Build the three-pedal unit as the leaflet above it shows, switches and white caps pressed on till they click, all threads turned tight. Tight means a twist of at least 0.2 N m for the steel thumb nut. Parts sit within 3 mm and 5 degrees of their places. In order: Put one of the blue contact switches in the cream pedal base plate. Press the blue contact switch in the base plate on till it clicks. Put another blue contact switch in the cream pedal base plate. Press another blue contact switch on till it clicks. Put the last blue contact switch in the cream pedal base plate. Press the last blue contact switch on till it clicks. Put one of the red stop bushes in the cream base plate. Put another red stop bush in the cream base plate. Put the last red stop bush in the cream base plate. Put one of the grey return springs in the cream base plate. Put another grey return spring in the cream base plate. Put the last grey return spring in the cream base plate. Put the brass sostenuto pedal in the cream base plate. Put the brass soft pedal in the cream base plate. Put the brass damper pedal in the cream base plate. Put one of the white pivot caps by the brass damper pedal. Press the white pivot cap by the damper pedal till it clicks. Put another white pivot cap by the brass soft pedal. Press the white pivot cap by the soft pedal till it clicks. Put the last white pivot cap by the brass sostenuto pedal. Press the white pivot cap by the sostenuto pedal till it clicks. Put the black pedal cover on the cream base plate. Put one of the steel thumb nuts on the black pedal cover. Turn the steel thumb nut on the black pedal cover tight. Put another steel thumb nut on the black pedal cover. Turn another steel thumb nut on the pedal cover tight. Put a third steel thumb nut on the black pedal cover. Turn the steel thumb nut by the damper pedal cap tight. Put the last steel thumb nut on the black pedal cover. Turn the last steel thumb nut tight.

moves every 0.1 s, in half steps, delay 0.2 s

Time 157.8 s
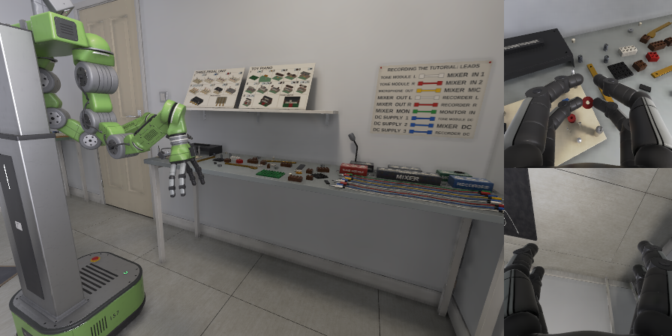C514 R447569443518598491522505597126t518426647i518574647m482574647r482426647e373541481 L400552619568550554563500422012t518514647i518486647m482486646r482515646e292545553

L466518525487492513500
L454526536482488520500r500494499
L444530543478486525500
L439536546475486527500
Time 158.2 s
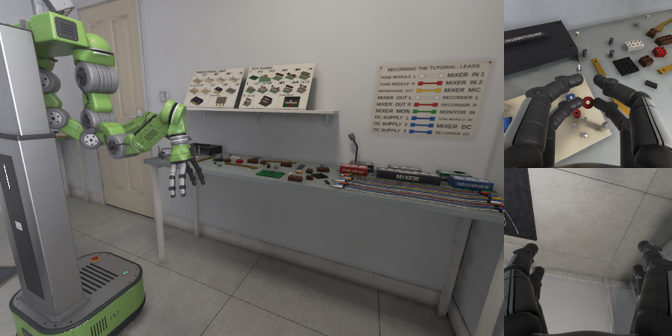C514 R447570443518598491522505597126t518426647i518574647m482574647r482426647e373541481 L397555622563556554565500424012t518514647i518486647m482486646r482515646e292544555

L442538547475486524500
L446538542476486521500m500505499
L463538528484490516500r500494498
L480534513491496508500
